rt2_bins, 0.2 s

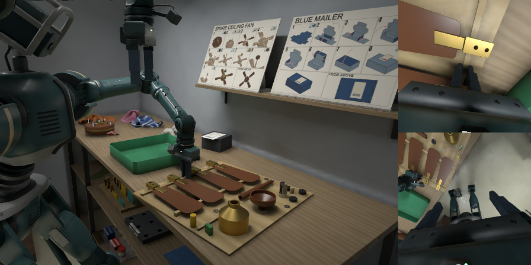R 405 -99 424, 0 0 -100, 0 -100 0, 110. L 469 235 20, 1 0 -100, -75 67 -1, 12. Base. Camera 591 -785 477, -7 96 -26, 100 7 1

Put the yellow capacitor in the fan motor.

0 128 128 128 128 128 128 0 111 138 128 128 128 128 254 128 128 128
